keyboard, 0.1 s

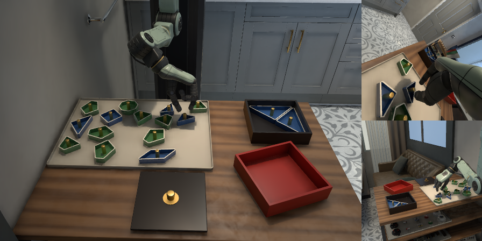R 16 636 889, 10 94 -33, 99 -7 12, 11, tips 19 35 149, 21 77 150, 8 53 89, -13 48 80. Camera 707, 0 62 79, 100 0 0

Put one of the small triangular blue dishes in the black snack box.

> f6 x1
